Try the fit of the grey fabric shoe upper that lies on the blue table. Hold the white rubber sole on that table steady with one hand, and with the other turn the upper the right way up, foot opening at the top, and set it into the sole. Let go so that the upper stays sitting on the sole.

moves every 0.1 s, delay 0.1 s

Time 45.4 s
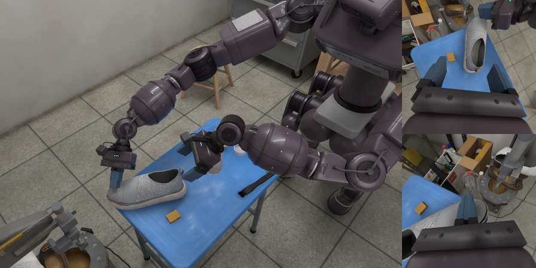C546 R430701381487557419401500516000e497653477 L484678388428569489481496598085e599661367

hold
R501497502
R500485504
R500474508
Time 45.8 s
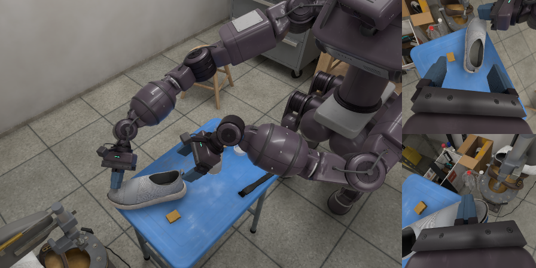C546 R431702381487558419401500516000e496653478 L484678388428569489481496598085e599661367

R502469511
R502463516
R503462518
R502467517
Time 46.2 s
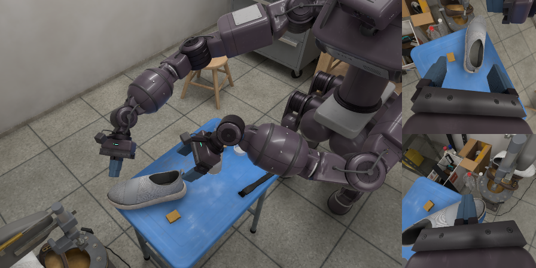C546 R431690385487558420401500516000e492646488 L484678388428569489481496598085e599661367

R502477512
R501488507
hold
hold
